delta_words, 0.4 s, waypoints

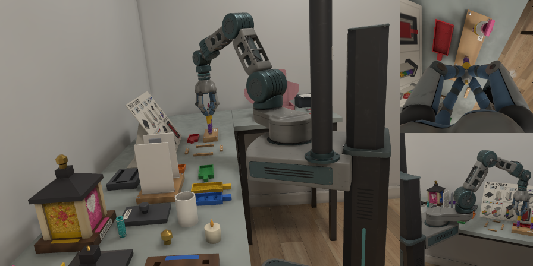R 8 287 1481, 0 100 0, 84 0 -54, 16, tips 0 -17 157, 18 0 156, 0 18 157, -17 0 157. Base. Camera 431, -3 25 97, 99 11 0

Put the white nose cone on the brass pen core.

R down 1 tipaway 0 open 9t500495500i505500500m500505501r495500500 B500500500
